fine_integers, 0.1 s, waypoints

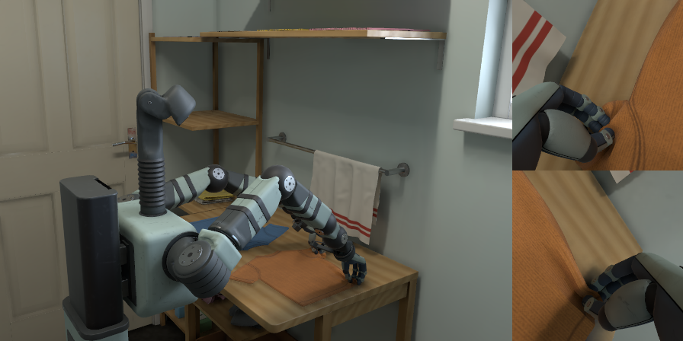R 643 -128 11, 2 -1 -100, 100 7 2, 0, tips 14 38 101, 17 51 104, 3 50 104, -10 48 102. L 701 90 12, 0 0 -100, -88 48 0, 2, tips 14 -35 102, 18 -49 104, 4 -51 104, -10 -48 102. Base. Camera -419 -1104 726, 56 79 -25, 82 -58 1
64339,-12831,1130,21246,22837,59,0,1436,3830,10055,1742,5076,10450,332,4979,10422,-1016,4770,10231,70100,8955,1245,-16064,26970,-30,237,1362,-3494,10151,1781,-4892,10401,356,-5090,10378,-1014,-4762,10214,0,0,0

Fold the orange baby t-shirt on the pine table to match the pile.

63697,-12891,681,21357,22838,-184,0,1757,6333,8506,1700,2992,9555,416,3944,10014,-1016,4741,10228,69532,9261,779,-16130,26944,51,0,1802,-6394,8326,1688,-2896,9521,426,-4024,9960,-1014,-4625,10213,7,-15,-1
